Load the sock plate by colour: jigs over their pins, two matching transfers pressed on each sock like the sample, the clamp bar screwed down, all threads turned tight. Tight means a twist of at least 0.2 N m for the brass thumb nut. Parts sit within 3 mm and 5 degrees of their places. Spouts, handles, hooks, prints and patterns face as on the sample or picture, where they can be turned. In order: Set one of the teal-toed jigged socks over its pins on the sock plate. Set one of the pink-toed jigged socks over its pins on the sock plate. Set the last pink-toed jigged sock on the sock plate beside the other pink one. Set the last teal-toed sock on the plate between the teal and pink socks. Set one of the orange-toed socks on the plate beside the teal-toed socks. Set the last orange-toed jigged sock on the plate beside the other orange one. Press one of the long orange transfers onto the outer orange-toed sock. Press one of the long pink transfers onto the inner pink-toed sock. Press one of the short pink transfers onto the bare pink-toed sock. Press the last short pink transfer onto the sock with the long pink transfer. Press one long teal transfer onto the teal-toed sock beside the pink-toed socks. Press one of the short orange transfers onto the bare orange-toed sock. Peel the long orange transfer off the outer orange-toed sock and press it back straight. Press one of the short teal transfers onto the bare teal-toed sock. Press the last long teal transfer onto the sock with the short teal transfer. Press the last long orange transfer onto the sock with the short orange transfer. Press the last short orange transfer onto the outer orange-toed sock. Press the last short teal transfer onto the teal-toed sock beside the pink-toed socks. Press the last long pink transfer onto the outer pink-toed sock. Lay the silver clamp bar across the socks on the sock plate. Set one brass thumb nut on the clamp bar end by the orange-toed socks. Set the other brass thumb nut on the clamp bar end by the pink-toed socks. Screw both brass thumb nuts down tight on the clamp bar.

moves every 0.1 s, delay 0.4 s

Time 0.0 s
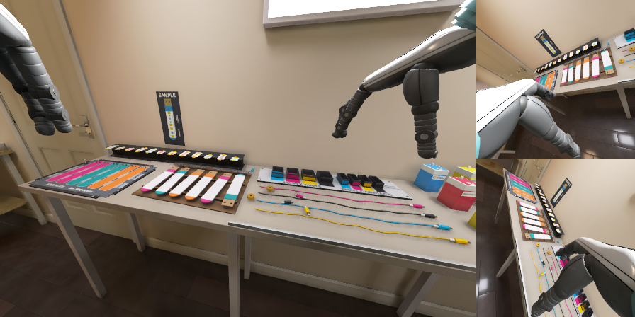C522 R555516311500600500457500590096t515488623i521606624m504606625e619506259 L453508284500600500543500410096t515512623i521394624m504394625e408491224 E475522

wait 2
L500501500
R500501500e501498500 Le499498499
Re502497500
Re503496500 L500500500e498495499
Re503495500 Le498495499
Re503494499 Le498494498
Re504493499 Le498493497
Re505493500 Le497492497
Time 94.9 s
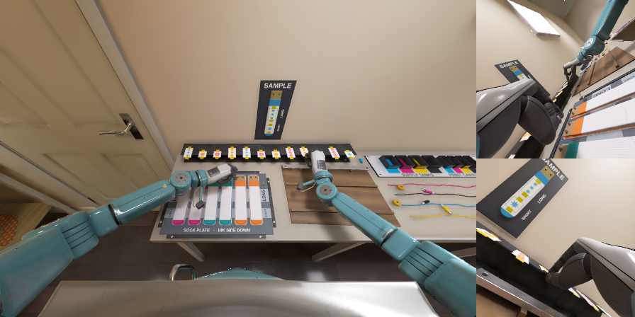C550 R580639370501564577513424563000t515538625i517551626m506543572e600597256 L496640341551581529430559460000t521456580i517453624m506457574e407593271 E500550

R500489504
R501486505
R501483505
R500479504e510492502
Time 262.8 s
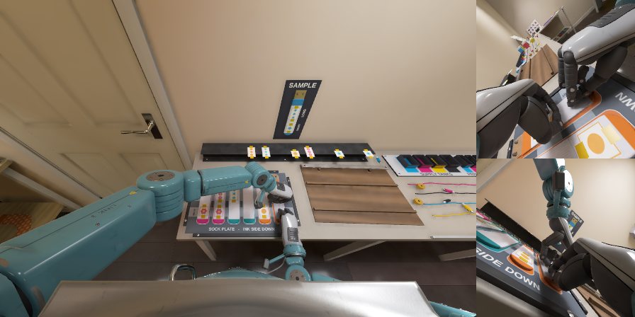C550 R541652308500570572513429569000t513547618i518555627m506545565e599603233 L542655321502600500400502493000t517460607i519447608m506457574e458581292 E500550

Lt500498500i500502499m500500497
hold
Ri500499500 Lt500498499m500500498
hold
hold
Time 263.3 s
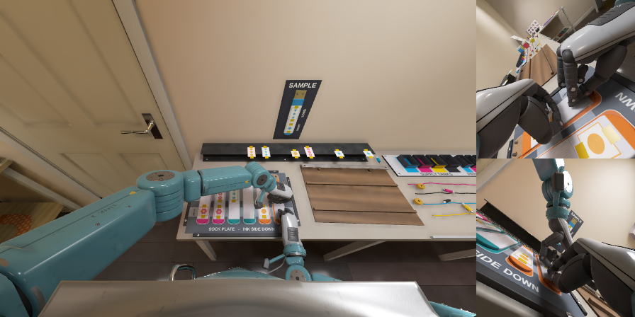C550 R541652308500570572513429569000t513545618i520553626m506545565e599603233 L542655321502600500400502493000t518460606i519448608m506456570e457581292 E500550

hold
Lt500499499
hold
Li500501499
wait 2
L500498500t500501500i500499500m500500501
L500495500t500507500i499491500m500500502
L498489502t500511499i498484500m500501504
L497482505t500514501i498483500m500501504
L495476509m500501503
L493474512m500499503
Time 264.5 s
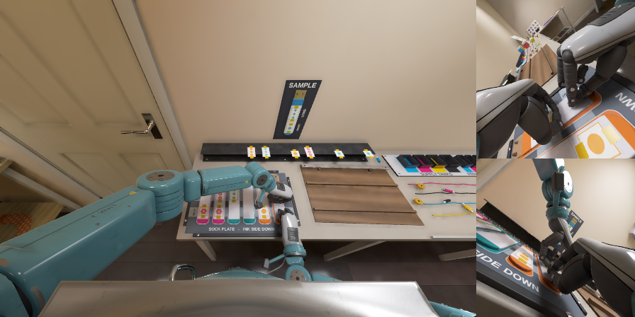C550 R541652308500570572513429569000t513545618i520553626m506545565e599603233 L542655321502600500400502493000t517460606i519448608m506456568e457581292 E500550

L493477511i500499500
L495484508i500501500
L497491505
hold
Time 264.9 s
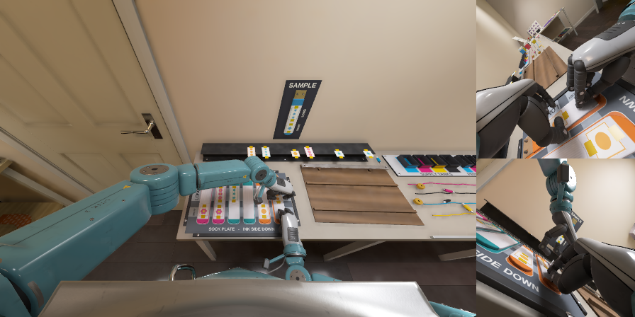C550 R541652308500570572513429569000t513545618i520553626m506545565e599603233 L541648323502600500400502493015t517474606i517431608m506458572e454577295 E500550

hold
Ri500498499
L501500499
L505499498499500498500
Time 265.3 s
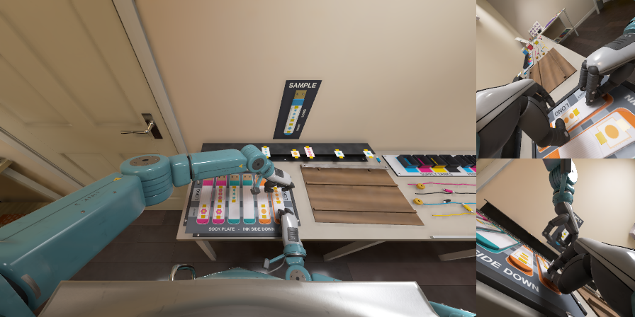C550 R541652308500570572513429569000t513546618i520553626m506545565e599603233 L538640326502600500400502493018t517476607i517430608m506456574e451574297 E500550

L512496495498500494500e502501499
L519493492498500490500e503501499
L526489490497500486500e504503497
L532485490496499482500e506505496
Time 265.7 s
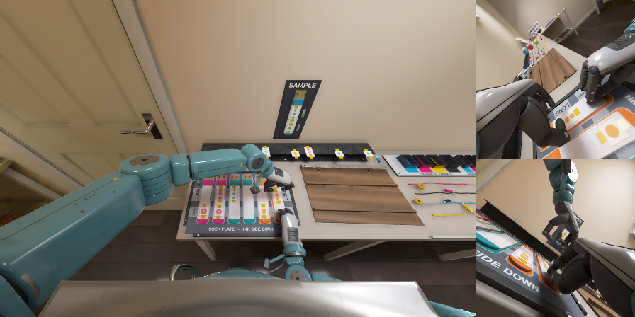C550 R541652308500570572513429569000t513546618i520553626m506545565e599603233 L538640326502600500400502493018t517476607i517430608m506456574e451574297 E500550

L536481491496496479500e507506495
L537478494496493478500e508506494
L536475499496489477500e509507493
L534475506496485477500e510508493
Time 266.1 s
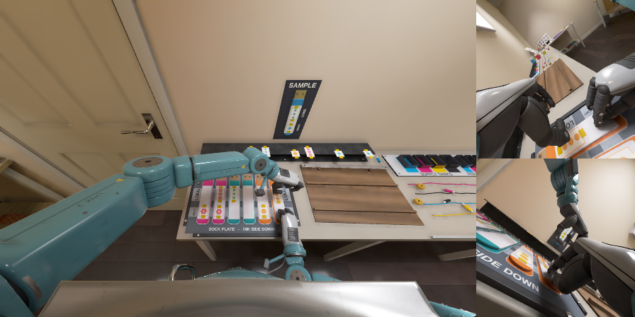C550 R541652308500570572513429569000t513546617i520553626m506545565e599603233 L550635322522597495403522492018t517476607i517431608m506456574e453575296 E500550

L529477513496481479500e511508492
L523482519495477483500
L514491524494473487500e512509490
L505502526492470493500e512510489
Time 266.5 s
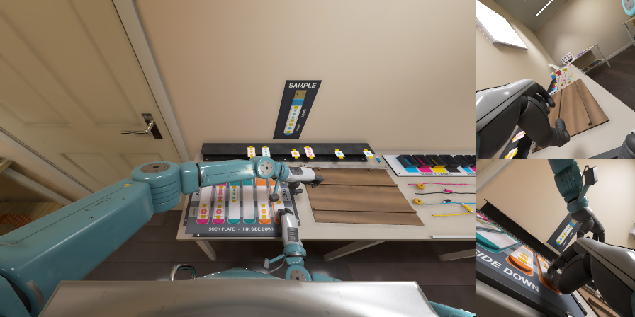C550 R541652308500570572513429569000t513546617i520553626m506545565e599603233 L565626321549587495415547479018t517476607i517431608m506456574e456577295 E500550

L496514525490469499500e512509489
L489526519488470506500e513507489
L483531513487471510500e512506490
L479523512488472511500e511502494
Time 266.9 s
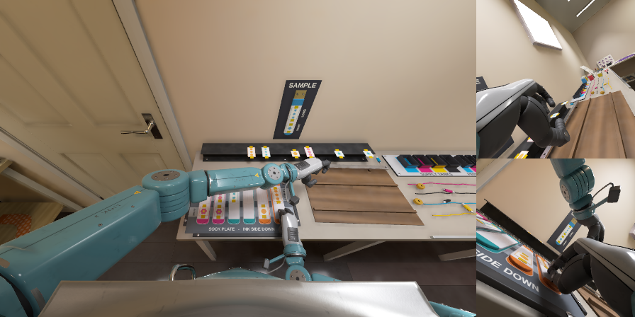C550 R541652308500570572513429569000t513546617i520553626m506545565e599603233 L574620330567574510440561449017t517476607i517431608m506456574e461579291 E500550

L474514514489473512500e509497498
L469511514488475514500e508493502
L466513507487479517500e507491503
L467513499486483518500e507491503
